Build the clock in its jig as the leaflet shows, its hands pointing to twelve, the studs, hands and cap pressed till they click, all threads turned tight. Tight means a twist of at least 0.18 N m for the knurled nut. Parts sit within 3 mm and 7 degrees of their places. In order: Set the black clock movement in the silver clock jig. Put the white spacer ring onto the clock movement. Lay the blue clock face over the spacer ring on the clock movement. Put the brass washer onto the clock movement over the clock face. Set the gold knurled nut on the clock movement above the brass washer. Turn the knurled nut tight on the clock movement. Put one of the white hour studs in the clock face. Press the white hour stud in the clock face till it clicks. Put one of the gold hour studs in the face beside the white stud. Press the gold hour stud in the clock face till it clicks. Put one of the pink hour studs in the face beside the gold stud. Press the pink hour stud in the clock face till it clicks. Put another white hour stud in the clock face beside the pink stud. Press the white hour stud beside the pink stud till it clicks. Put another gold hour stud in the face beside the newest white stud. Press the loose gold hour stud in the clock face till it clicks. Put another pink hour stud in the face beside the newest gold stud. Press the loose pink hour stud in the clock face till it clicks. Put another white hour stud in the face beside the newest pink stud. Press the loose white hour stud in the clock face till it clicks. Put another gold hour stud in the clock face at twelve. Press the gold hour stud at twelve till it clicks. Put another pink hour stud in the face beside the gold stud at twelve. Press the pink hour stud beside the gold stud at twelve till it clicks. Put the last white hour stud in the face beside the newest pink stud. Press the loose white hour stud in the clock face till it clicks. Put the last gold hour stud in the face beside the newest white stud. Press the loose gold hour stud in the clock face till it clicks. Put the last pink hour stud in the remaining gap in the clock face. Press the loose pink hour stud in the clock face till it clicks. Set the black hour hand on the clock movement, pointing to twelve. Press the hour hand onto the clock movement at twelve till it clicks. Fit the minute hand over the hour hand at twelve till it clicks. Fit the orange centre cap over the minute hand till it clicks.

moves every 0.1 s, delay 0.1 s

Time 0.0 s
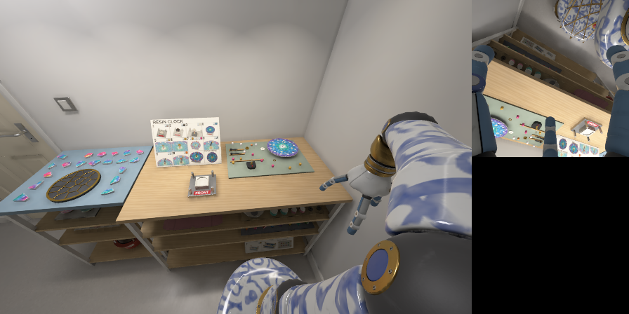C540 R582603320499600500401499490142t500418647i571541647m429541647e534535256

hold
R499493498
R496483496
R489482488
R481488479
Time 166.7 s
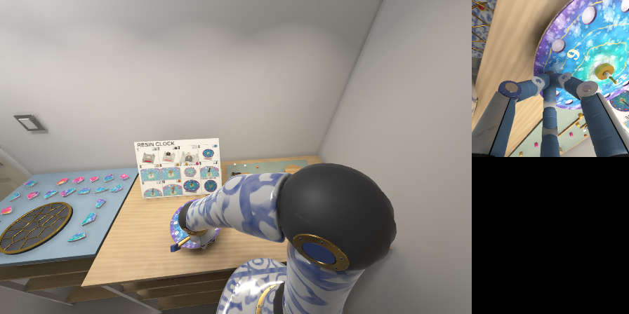C540 R470653321499597525488475596000t500492647i507502646m494502646e521536275

R499514502i491496496m509496497
Rm509496496
hold
hold
R501505501499499503500
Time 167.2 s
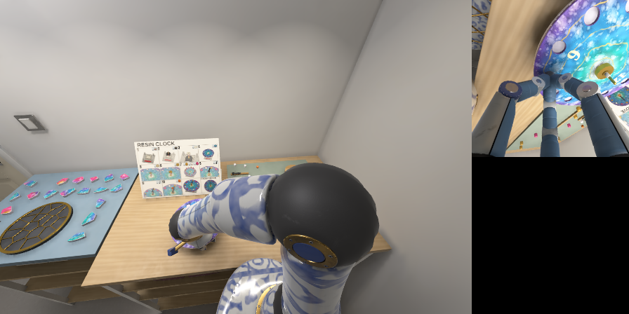C540 R470653321503595531487470594000t500492647i506503646m493503646e519537276

R503495500498499507500t500506497
R508484502498501507500t500501498i496498498m504498498
R515476505498503504500t500493499i505503499m495503499
R529481513498508502500t500488500i511507500m489507500
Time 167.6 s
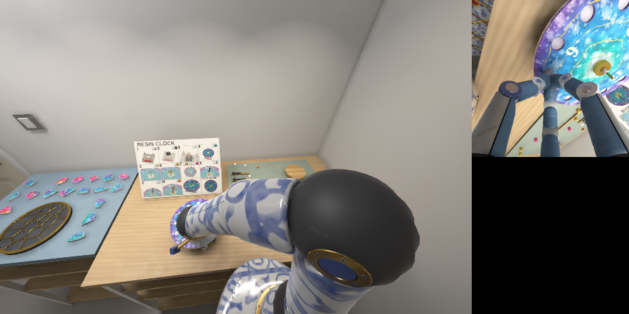C540 R472650320497596529489471595000t500492647i506503647m494503647e525536271

R541492520497512502500t500489501i511507500m489507501
R548498523497513503500m492505501
R550499523497513503500t500497500
R551500523497514502500i502501500
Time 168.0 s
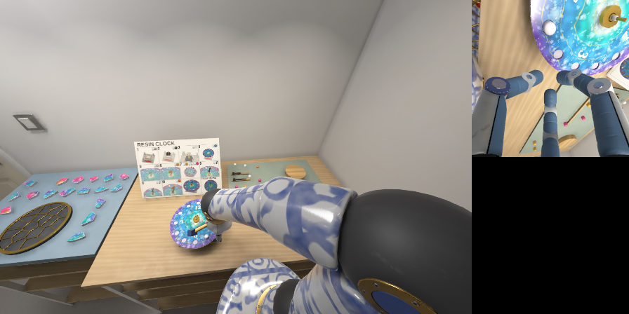C540 R487645327496597526504474597022t500480647i516509647m483510647e533535265

R550500523497514502500
R550500523497514502500
R550500523497514501500
R549501523496514501500
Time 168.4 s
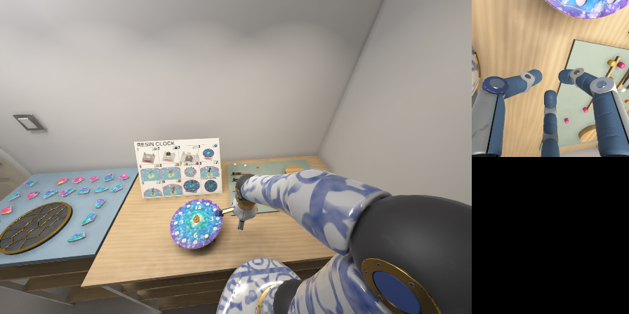C540 R508645337496598521525480595025t500479647i518510647m482510647e536535264

R549502522496514501500
R550503523497514501500
R550504523497515501500
R549505523497515500500
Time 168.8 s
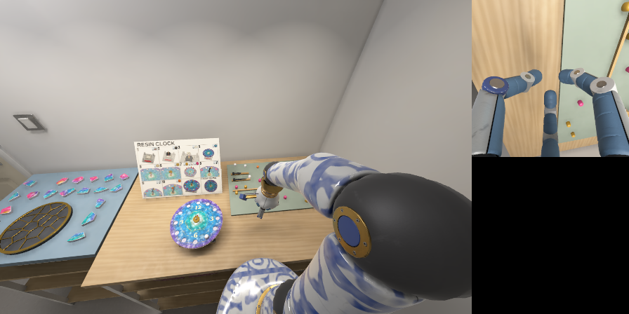C540 R529646346497599516544487589026t500479647i518511647m482510647e534535272

R549506522497514500500
R550507523497514500500
R550508523497514501500e497511541
R549509522498514500500e500513542
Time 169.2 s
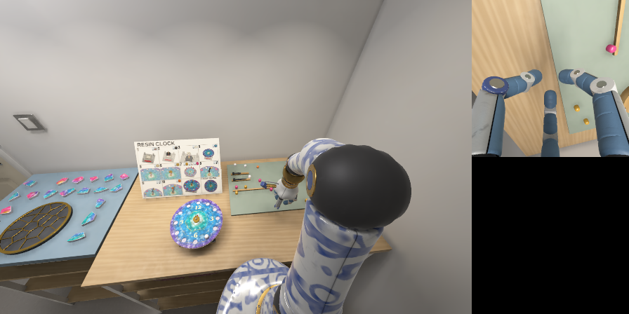C540 R550648356498599512562492578026t500479647i518511647m482510647e533537286

R548510522498514500500e505516541
R548511522497514500500
R548512522497514500500
R548512522497514500500
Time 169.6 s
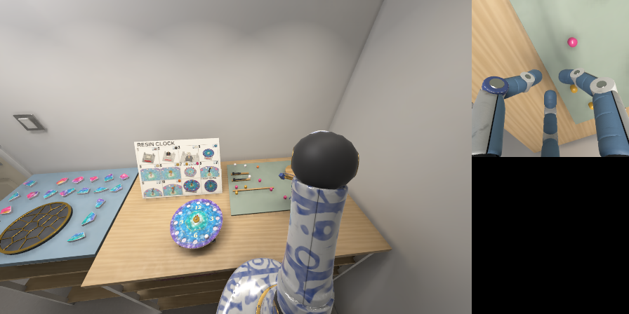C540 R571652365498600508577496564026t500479647i518511647m482510647e535544304

R547512522498514500500
R547512522498514499500
R548512522498514499500
R547512521498514499500
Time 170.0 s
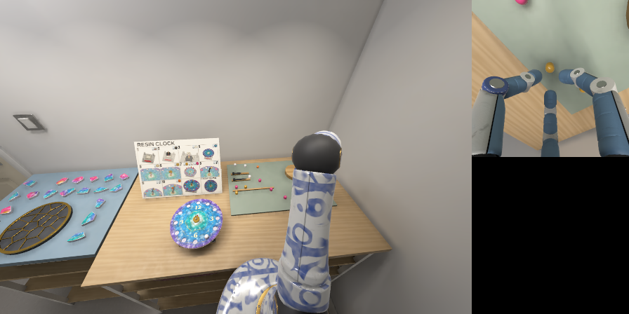C540 R591657375499600503588499547026t500479647i518511647m482510647e543556321

R544511520498513499500
R528507513499508499500
hold
hold
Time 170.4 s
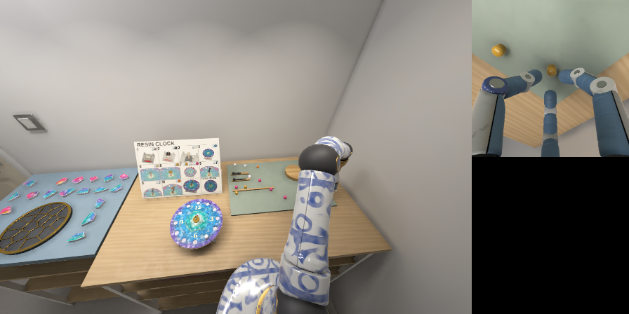C540 R608662382500600499595501531026t500479647i518511647m482510647e553570331

hold
R500500501500500500500
hold
R499503500
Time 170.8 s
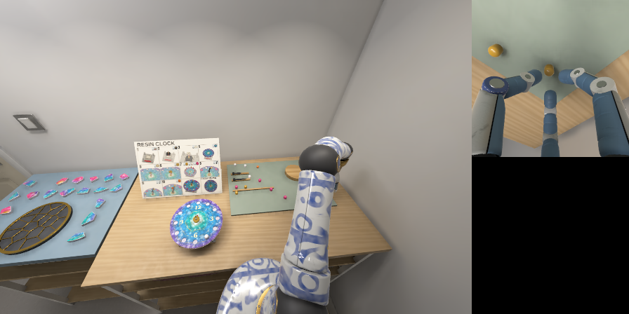C540 R609662383500600500595500531026t500479647i518511647m482510647e553570331

R499510500
R499514500
R499513500
R499509499
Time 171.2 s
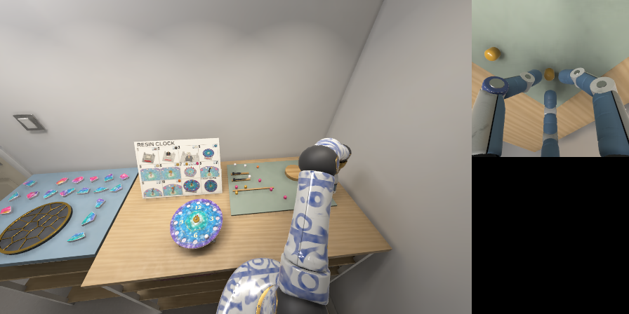C540 R608665383500600500595500531026t500479647i518511647m482510647e554571332

R500508499
R501506500
R500503500
hold
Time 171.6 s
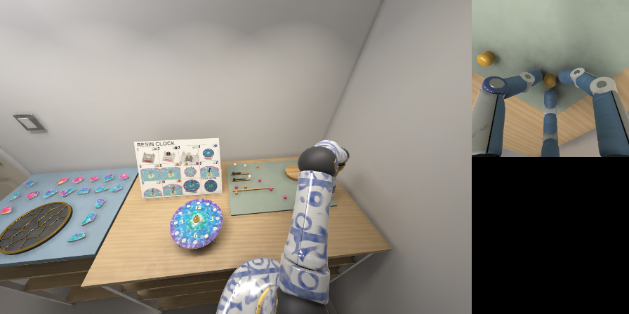C540 R608669383500600500595500531026t500479647i518511647m482510647e554572333

hold
Rt500505500i496497500m505497500
hold
Rt500505500i495497500
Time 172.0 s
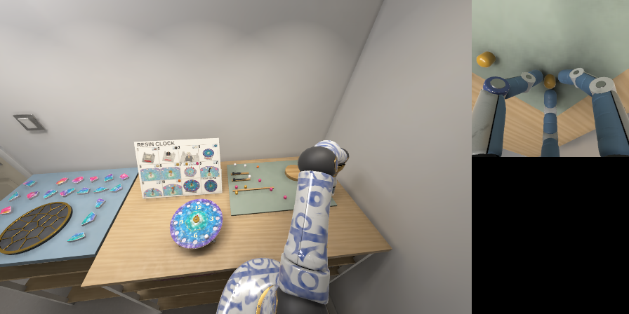C540 R608669383500600500595500531021t500481647i517509647m484509647e554572333

Rt500505500i495498500m505497500
Rt500505500i495498500m505497500
Rt500501500i495497500m501500500
Rt500504498i495497497m506497497
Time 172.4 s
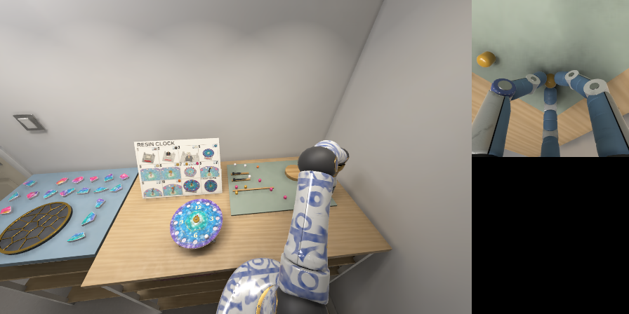C540 R608669383500600500595500531013t500486648i513507648m488507648e554572333

Rt500508495i490494493m511494493
Rm511493493
hold
Ri491495495
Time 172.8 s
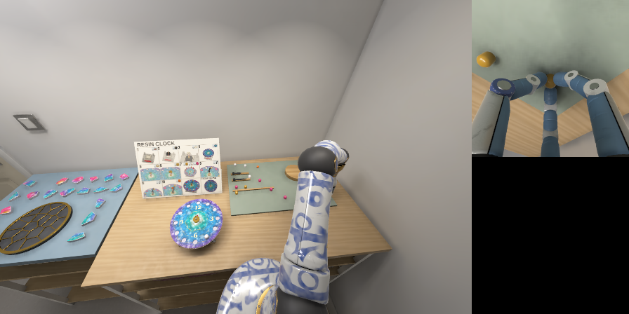C540 R608669383500600500595500531011t500486646i512507646m488507647e554572333

Rm509494495
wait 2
R496487498
R489475495500498500500
R474475488500493500500
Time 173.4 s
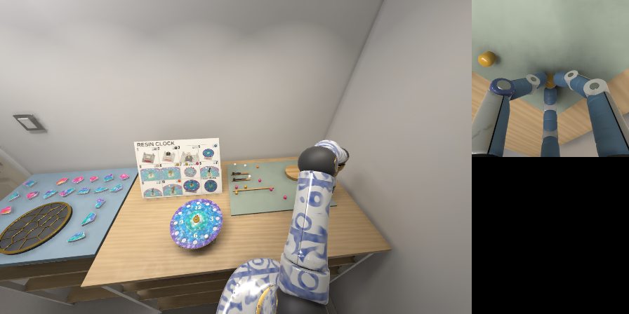C540 R607667382500600500595500531011t500486646i512506646m488507647e553571332

R459483482500488500500
R451488479500486500500t500508496m510494494
R449490478499486500500t500509496i489494494m512493493
R449492478499487501500t500510495i488493493m513492492
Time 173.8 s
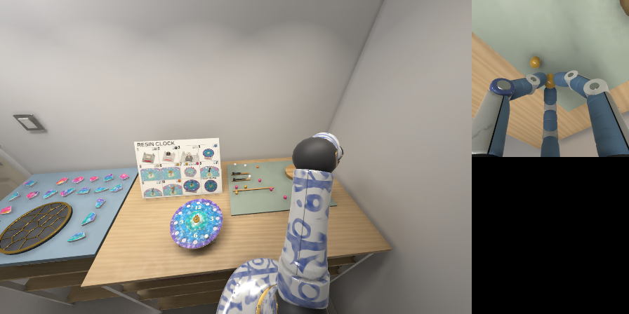C540 R592659376501600501590499544011t500486646i512506646m488507646e544558323

R448492478499487501500t500511495i487493493
R449492478499486500500
R449492478499486500500
R449492478499487501500
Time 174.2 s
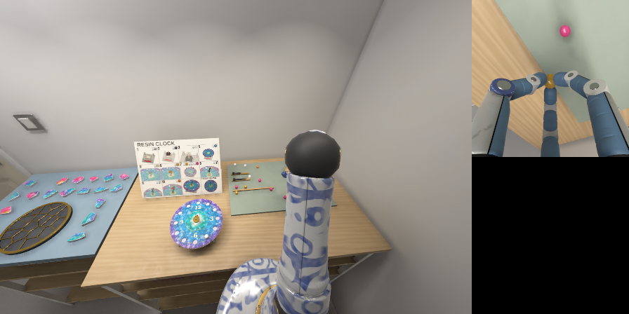C540 R571656366501600501579499561010t500487646i511507646m489507646e534547309

R449492478499486501500
R449491478499486501500
R449491478499486500500
R449492478499487500500
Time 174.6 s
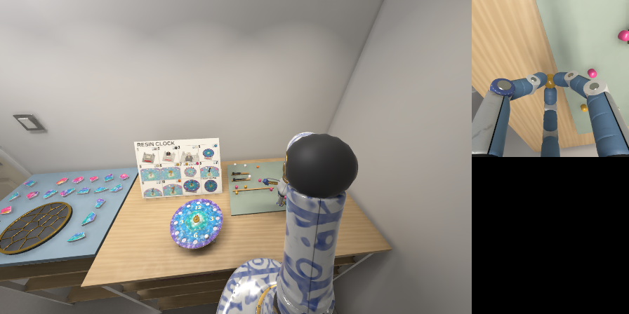C540 R549652357500600501565499576010t500487646i511507646m489507646e529540295

R449492478500487501500
R449492478500487501500
R449492478499486501500
R449492478499486501500
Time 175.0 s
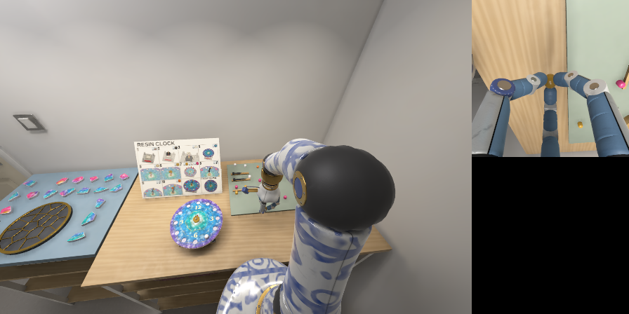C540 R527649347501600501549499587010t500487646i511507646m489507646e529537282

R449492478499487501500
R450492477499487501500
R449493478499486501500
R448496478500486501500
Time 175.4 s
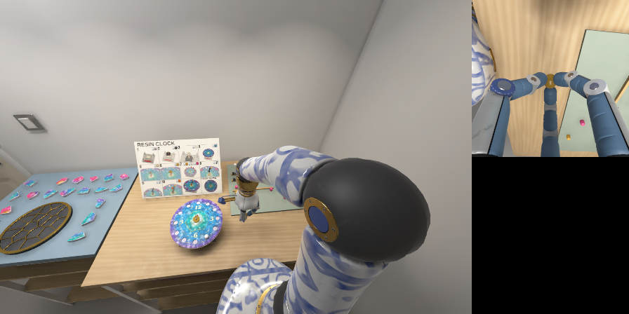C540 R506645337501600500530500595010t500487646i511507646m489507646e529536276

R448499478500486501500
R448502478499486501500
R448505478499487501500
R449508478499487501500
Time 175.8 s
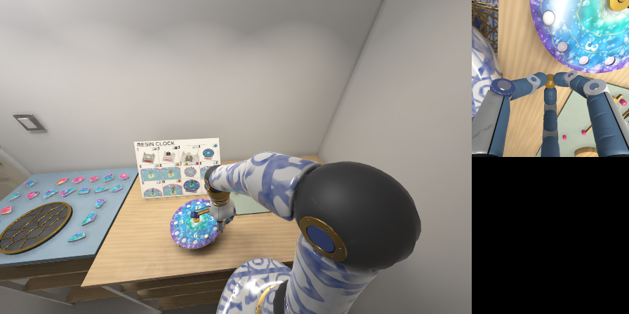C540 R484645328501600501510499600010t500487646i511507646m489507646e525536275

R450511478499487501500
R459515482500489501500
R470516488500492501500e477506506
R484511494i488492493m513491492
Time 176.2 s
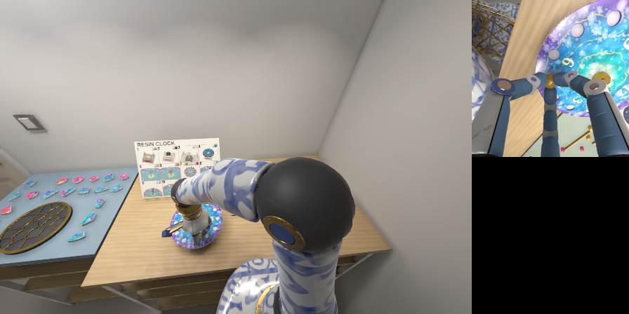C540 R465649319501600500492500600010t500487646i511507646m489507646e516538279

R494504498t500509496i490493494m511492493
R500501500500499501500t500507497i492494496m509493495
R500500500
hold
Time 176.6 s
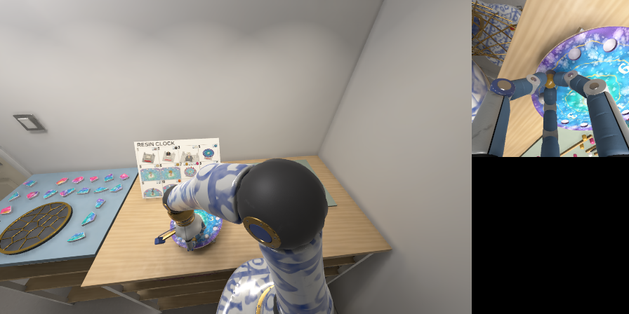C540 R460652317500600500488500599011t500486647i512506646m488506646e511539280

Rt500508496
R500502500
R500505501
R500507501
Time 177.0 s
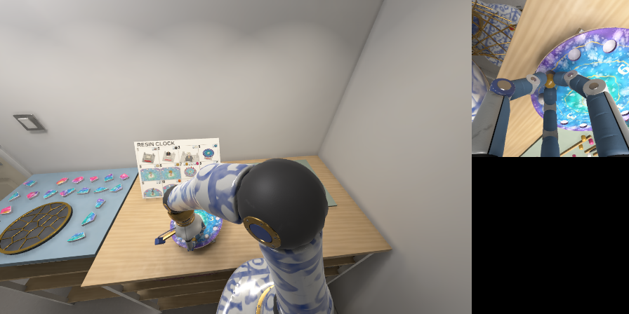C540 R460653317500600500487500599011t500486647i512506646m488506647e511539280

R500506500
hold
R500501500
R500500502
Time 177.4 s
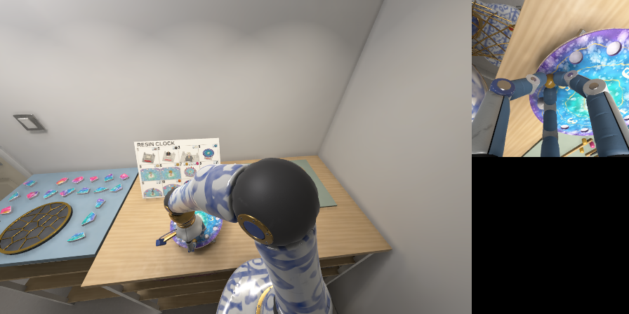C540 R460655317500600500487500599011t500486646i512506646m488506647e510540281

R500500503
hold
hold
Rt500508497i493496496m508495496
Rt500503499i498499499m503498499
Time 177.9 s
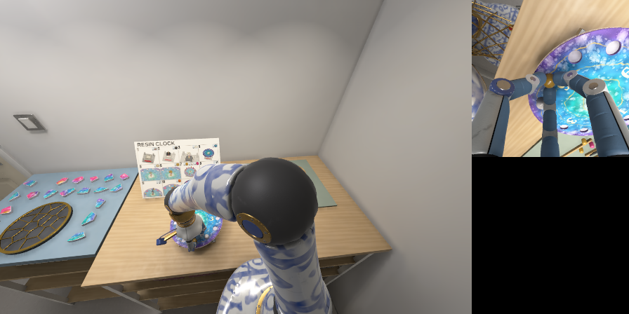C540 R460655318500600500487500599011t500485647i512505646m488506646e510540281

Rt500499500i501500500m499500500
Rt500499500i501501500m499501500
Rt500498500i502501500m498501500
R500500501i502502500m498502500
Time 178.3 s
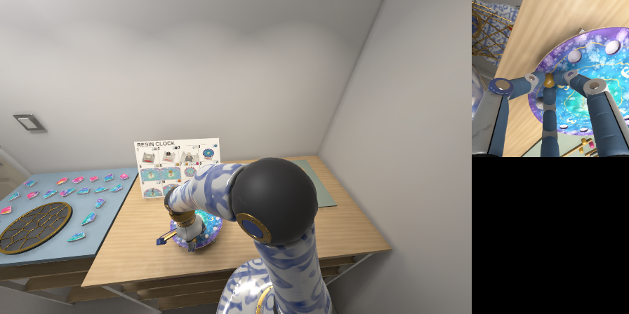C540 R460655318500600500487500599014t500483647i513506647m487506647e510540281

Rt500496499i505503500m495503500
Rt500496499i504503500m496503500
Rt500496499
Rt500499500
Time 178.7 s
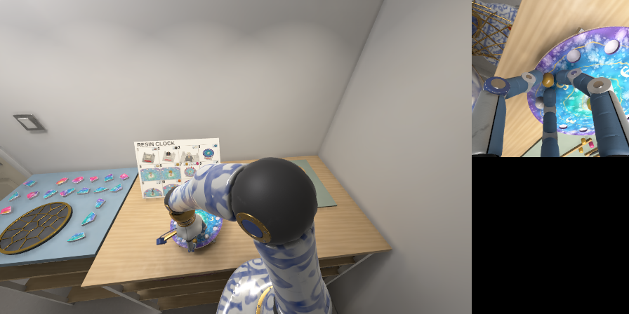C540 R460655318500600500487500599023t500480647i517508647m483509647e510540281

R500499499501500500500t500501500
R500494496508500501500i500501500
R501490493515500502500t500502500i497499500m503499500
R501491491519500502500t500505500i495498500m505498500
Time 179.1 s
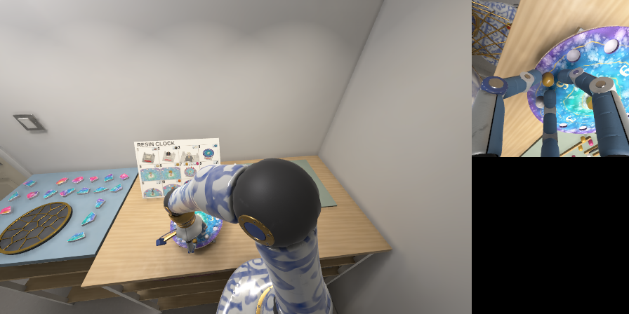C540 R460654317500600505487495599025t500479646i518510647m482510647e511539279

R501495492519500502500
R499498495512500502500t500502500i499500499m501499499
Rt500507497i490494495m511494495
Rt500502500i499499500m501500500
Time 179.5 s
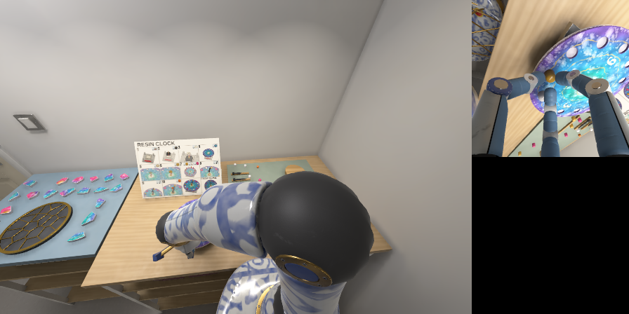C540 R460652315497596529488471595016t500483646i514508646m486508647e517537273

Rt500506497i492495496m508495496
Rt500498502i503501502m498501502
Rt500502502i499500502m501499502
Rt500501502
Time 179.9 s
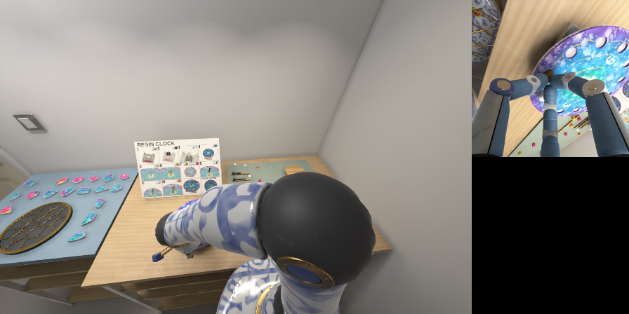C540 R460652315496596529488471595006t500487646i509505645m491505645e517537272

Rt500504500i498499501m503498501
Rt500506500i496497500m505497500
Ri496497500m505497500
Rt500505500i496497500
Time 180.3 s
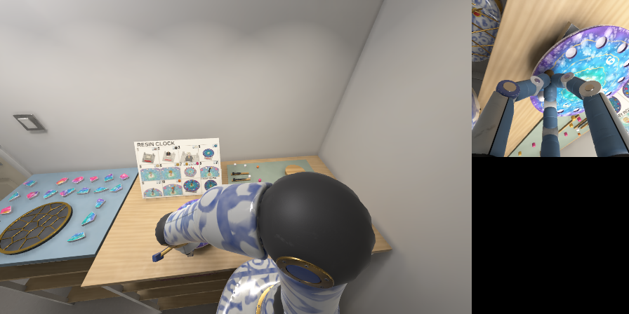C540 R460652315496596529488471595001t500491647i508504647m493504648e516537272

Rt500507496i491495495m510495494
R500502500t500506497i493496496m508496495
R500503501m507496496
R500504501
R500505502m508496497
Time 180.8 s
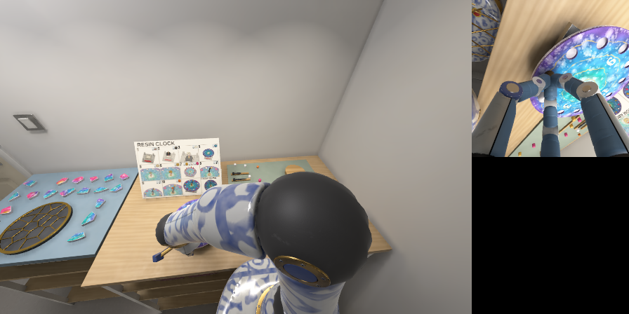C540 R460652315497596529488471595000t500493647i507504647m494503647e516537273

R500507502
R500510503500500501500
R500511503499499504500m507496497
R500512504498499507500t500505497
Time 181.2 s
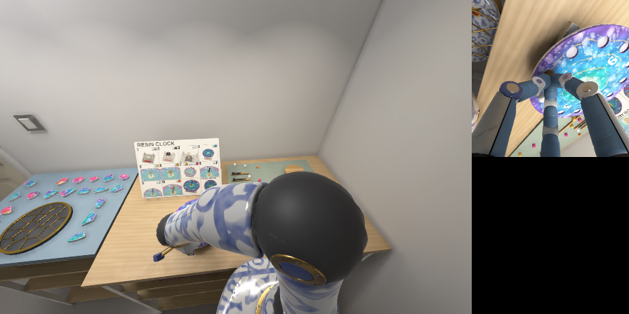C540 R460653316496596529489470595000t500493647i507503647m495503647e515537273

R499513505495500501500i494497497m505497498
R497513505493500493500t500507496i490495495m508495496
R495513503498501490500
R496514501505501491500t500508497m509495497
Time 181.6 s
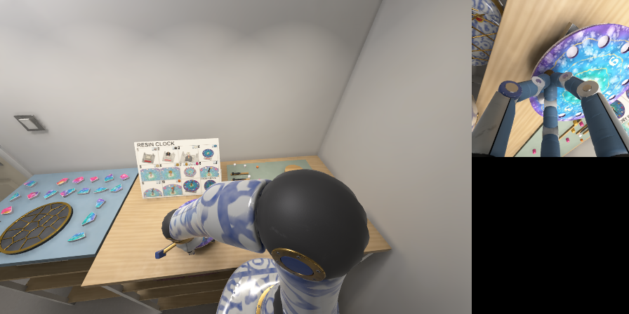C540 R460653317495597524488475596000t500492647i508503647m495503646e515537275

R497513501506501494500
hold
hold
Rm510495496
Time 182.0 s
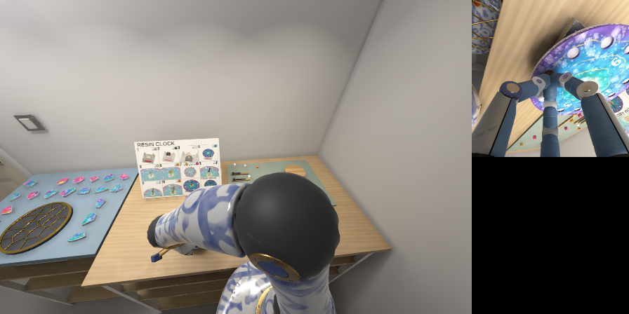C540 R460653316504595531488470595000t500493647i507503648m495503646e510538274

R499512503499499501500
R500504501499499504500
R502495500498499508500
R506484502498501507500t500503497i495498496m504498497
